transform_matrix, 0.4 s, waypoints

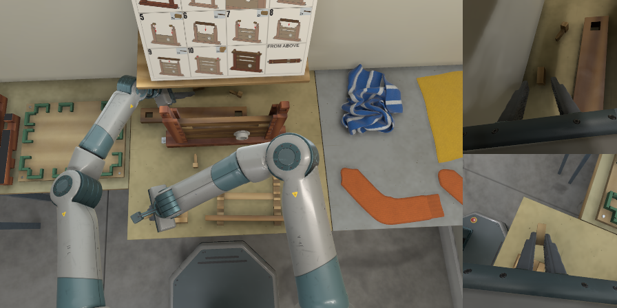R 411 209 67, -7 42 -91, 97 23 4, 17. L 871 89 56, 36 -54 -76, -92 -33 -20, 49. Base. Camera 363 -50 1110, 23 -1 -97, -4 -100 0
right matrix: -0.227 0.972 -0.066 0.411 0.879 0.234 0.417 0.209 0.420 0.037 -0.907 0.067; gripper: 0.017
left matrix: 0.140 -0.922 0.360 0.871 -0.774 -0.329 -0.541 0.089 0.618 -0.203 -0.760 0.056; gripper: 0.049
base: 0.000 0.000 0.000

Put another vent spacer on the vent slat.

right matrix: -0.158 0.987 0.018 0.505 0.895 0.135 0.426 0.137 0.418 0.083 -0.905 0.192; gripper: 0.000
left matrix: 0.141 -0.922 0.360 0.872 -0.774 -0.329 -0.540 0.089 0.617 -0.203 -0.761 0.056
